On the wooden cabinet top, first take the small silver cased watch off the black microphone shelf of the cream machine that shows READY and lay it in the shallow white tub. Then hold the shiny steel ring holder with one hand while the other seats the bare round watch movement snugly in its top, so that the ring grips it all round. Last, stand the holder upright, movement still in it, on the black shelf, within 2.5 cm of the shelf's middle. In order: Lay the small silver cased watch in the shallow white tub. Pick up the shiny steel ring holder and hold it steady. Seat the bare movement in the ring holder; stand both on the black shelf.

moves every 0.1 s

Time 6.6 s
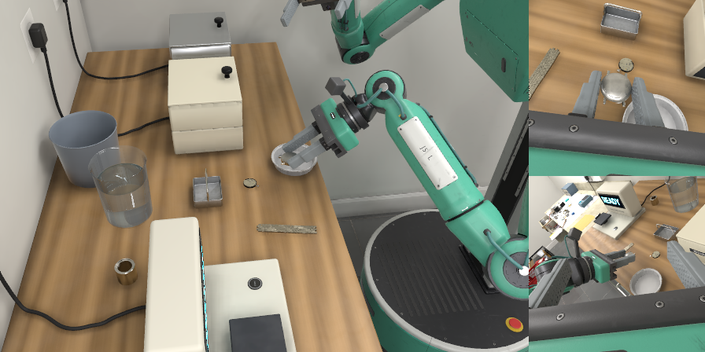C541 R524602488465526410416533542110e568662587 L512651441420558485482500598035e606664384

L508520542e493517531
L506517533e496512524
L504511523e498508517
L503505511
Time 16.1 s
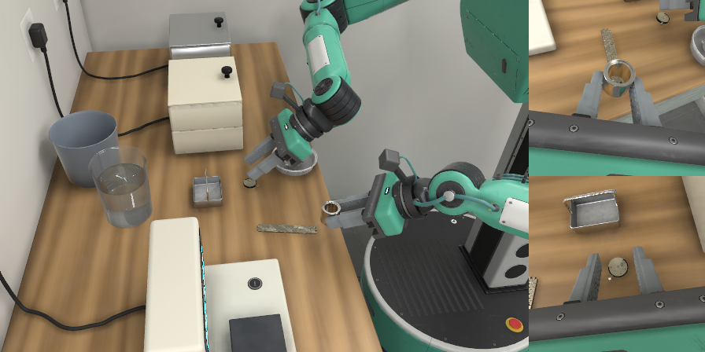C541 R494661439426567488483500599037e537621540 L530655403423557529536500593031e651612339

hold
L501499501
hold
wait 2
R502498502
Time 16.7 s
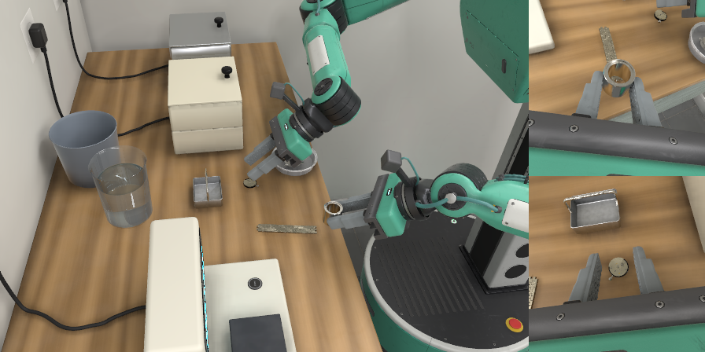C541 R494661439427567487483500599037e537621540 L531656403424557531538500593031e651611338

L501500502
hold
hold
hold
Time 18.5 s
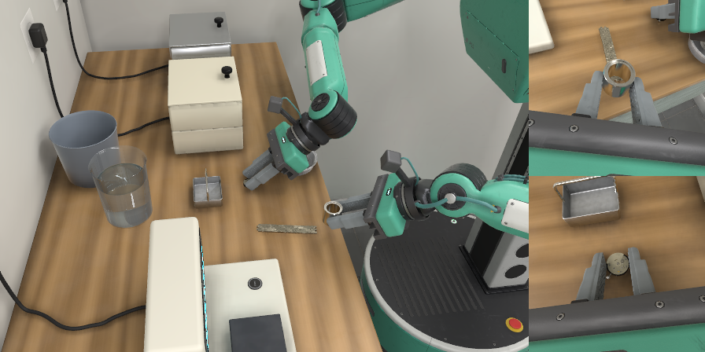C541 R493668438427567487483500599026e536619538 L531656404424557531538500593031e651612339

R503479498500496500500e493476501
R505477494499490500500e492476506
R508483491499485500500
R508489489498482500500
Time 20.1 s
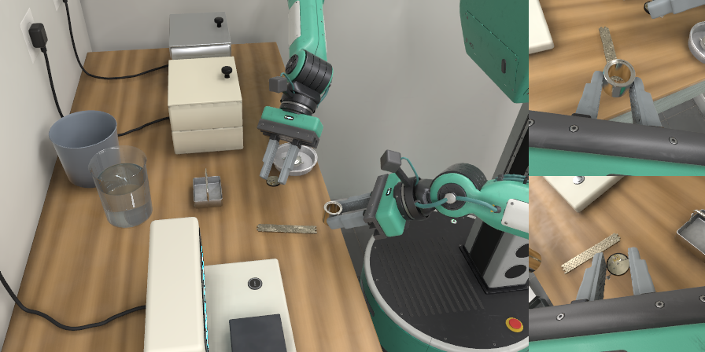C541 R505653423469562428410505543026e530600554 L531656404424557531538500593031e651612338

R511494492498481500500
R511493493498481501500
R510493494498481501500
R510493494499481500500
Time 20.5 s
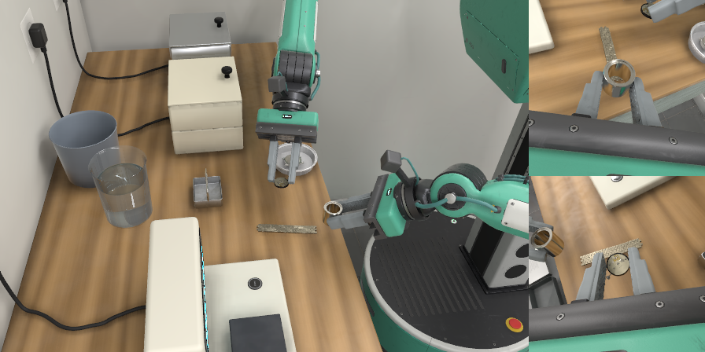C541 R510651419492560420401505514026e530593552 L531656404424557531538500593031e651612338

R511493493498481500500
R513494494498480500500
R512495495498480501500
R512494494498480501500
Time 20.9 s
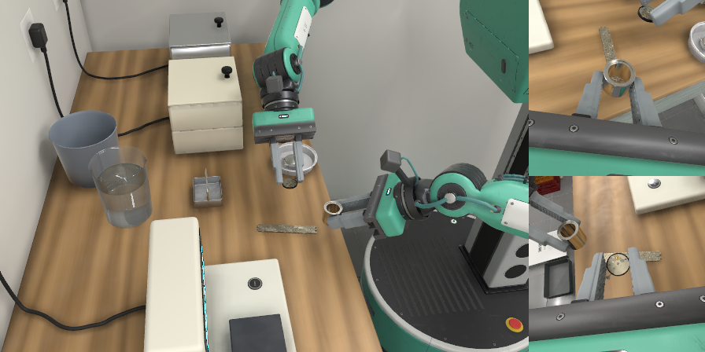C541 R514648416514558420401504486026e531606551 L531656404424557531538500593031e651612338

R512493494498481501500
R512493495498481500500
R512493495498481500500
R511493495498481501500
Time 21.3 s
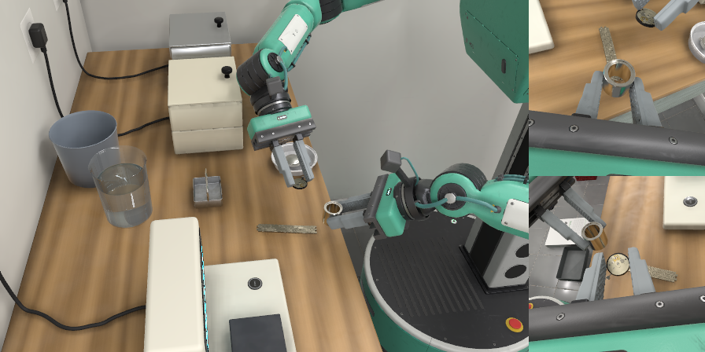C541 R518646413535556425409503460026e534612543 L531656404424557531538500593031e651612338

R511493495499481501500
R511493495499482501500
R512493494498482501500e507489465
R513494493498482501500
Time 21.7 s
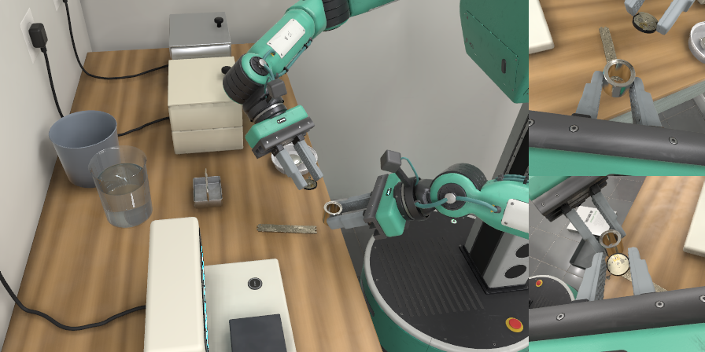C541 R522644410554554436423501437026e536611530 L531656404424557531538500593031e651612338

R514496493499483500500
R515501491499489500500
R514505491500494500500
R509505495500498501500
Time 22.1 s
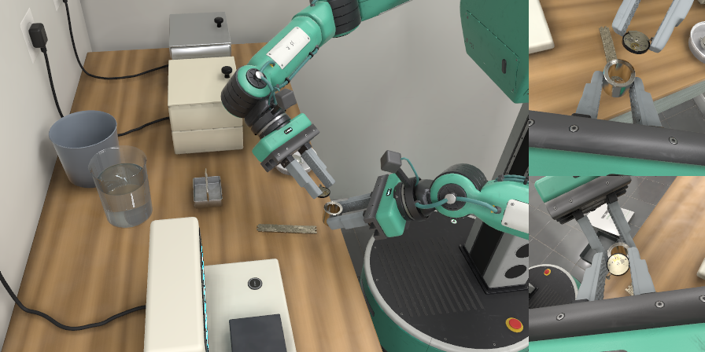C541 R528645406563554444433501426026e541609518 L531656403424557531538500593031e651612338

hold
hold
hold
R506500496
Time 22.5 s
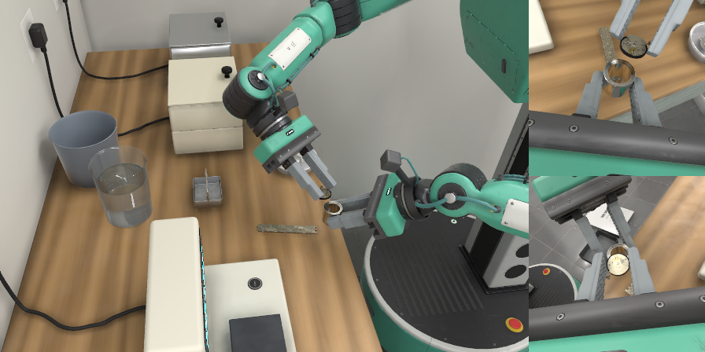C541 R528645406562554443433500426026e541609518 L531656404424557531538500593031e651612339

R510502492
R512503491
R509503493
R506504497
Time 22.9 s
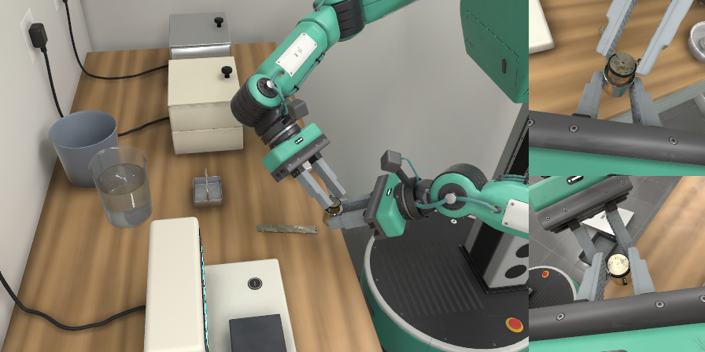C541 R532647402562554443433500426026e542610515 L531656403424557531538500593031e651612338

R504504500
R502504501
R501503501
hold
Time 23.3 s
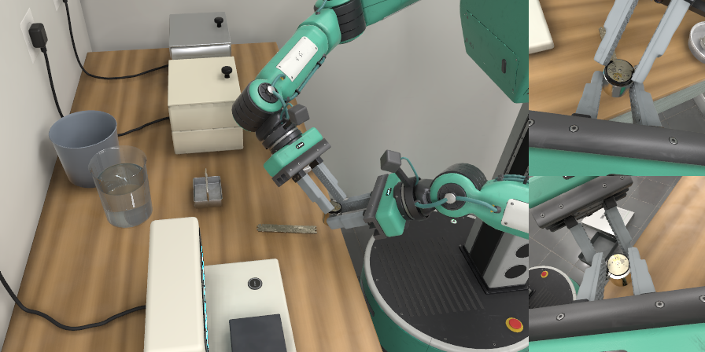C541 R532649402562554443433500426026e543611515 L531656404424557531538500593031e651612339

R501499502
R500499503
R499499503
R499499503
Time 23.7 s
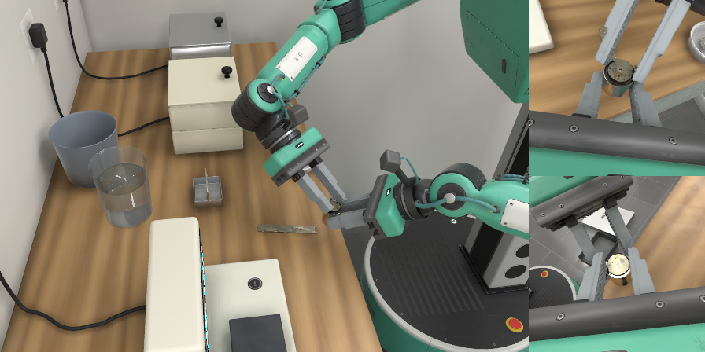C541 R532649402562554443433500426026e543611515 L530656404424557531538500593031e651612339

R499499503500500500500
hold
R500499503
hold
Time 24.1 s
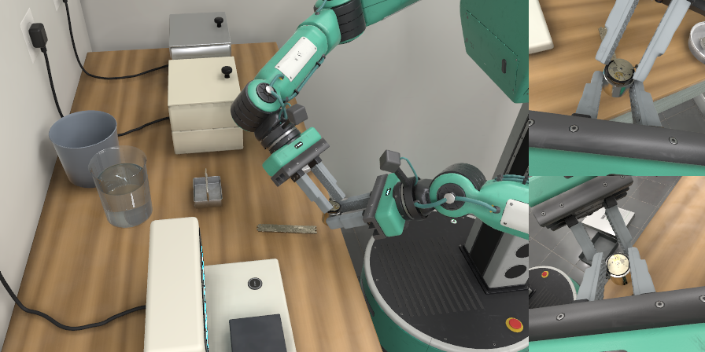C541 R532649402562554443433500426026e543612515 L530656404424557531538500593031e651612339

hold
R501499501
hold
hold
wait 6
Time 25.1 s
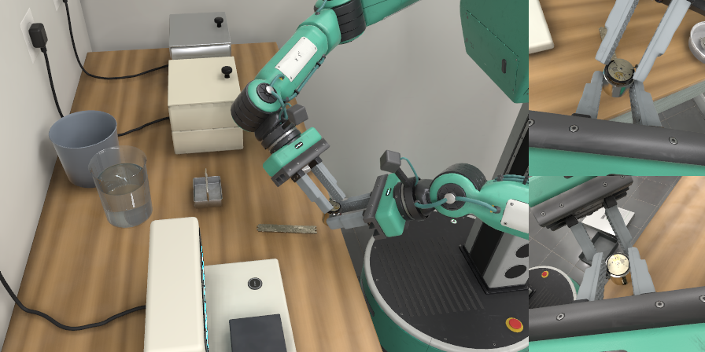C541 R532649402562554443433500426026e543611515 L530656404424557531538500593031e651612339

R501499501500500500510
R501499501500500500507
hold
R502498502
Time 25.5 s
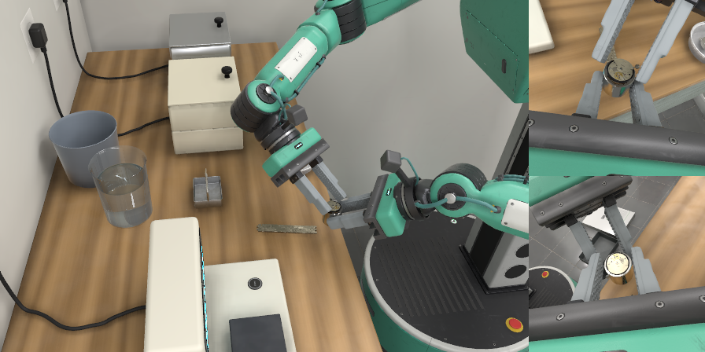C541 R532649402563554444433501426033e543611515 L531656403424557531538500593031e651612339

R502496502
R501492501
R502491501
R503492500
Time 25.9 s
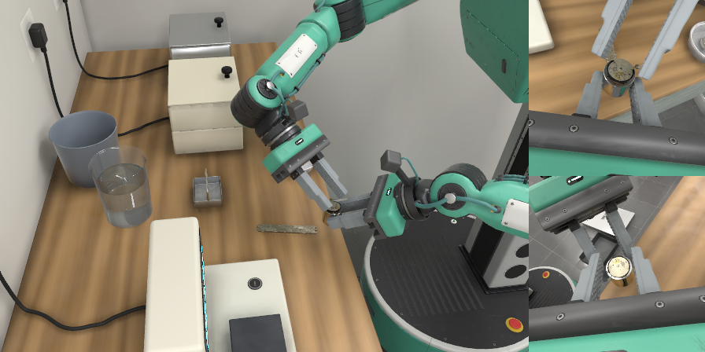C541 R532646402563554444433500426033e543610515 L531656404424557531538500593031e651612339

hold
R502497501
hold
R501498501500500500467
hold
